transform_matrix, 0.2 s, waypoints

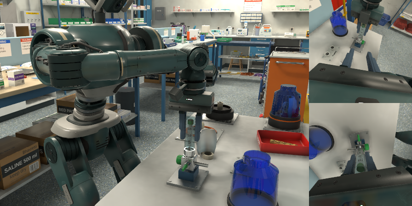R 482 -99 131, 0 0 -100, -95 -31 0, 28. L 402 46 200, 38 -72 -58, -88 -47 0, 38. Base. Camera 875 -748 433, -60 75 -27, 78 62 0
right matrix: 0.306 -0.952 -0.005 0.482 -0.952 -0.306 0.002 -0.099 -0.004 0.004 -1.000 0.131; gripper: 0.028
left matrix: 0.273 -0.884 0.379 0.402 -0.514 -0.467 -0.720 0.046 0.813 0.002 -0.582 0.200; gripper: 0.038
base: 0.000 0.000 0.000

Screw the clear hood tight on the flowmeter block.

right matrix: -0.211 -0.977 -0.007 0.482 -0.977 0.211 -0.007 -0.099 0.008 0.006 -1.000 0.131; gripper: 0.018
left matrix: 0.273 -0.884 0.379 0.403 -0.514 -0.467 -0.720 0.047 0.814 0.001 -0.581 0.199
